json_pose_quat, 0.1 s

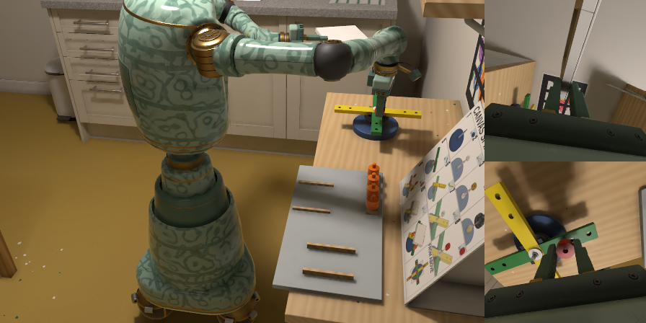R 540 -311 108, 0 1 -100, -65 -76 0, 29. L 539 73 175, 94 -35 -3, 3 0 100, 15. Base. Camera -225 -1453 870, 23 79 -57, 95 -31 -5
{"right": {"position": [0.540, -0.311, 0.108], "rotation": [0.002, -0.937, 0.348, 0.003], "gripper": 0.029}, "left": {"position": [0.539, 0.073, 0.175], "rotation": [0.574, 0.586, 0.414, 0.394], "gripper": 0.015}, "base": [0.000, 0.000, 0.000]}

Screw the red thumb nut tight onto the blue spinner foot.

{"right": {"position": [0.572, -0.276, 0.108], "rotation": [0.003, -0.946, 0.325, -0.001], "gripper": 0.018}, "left": {"rotation": [0.575, 0.586, 0.413, 0.395], "gripper": 0.007}}
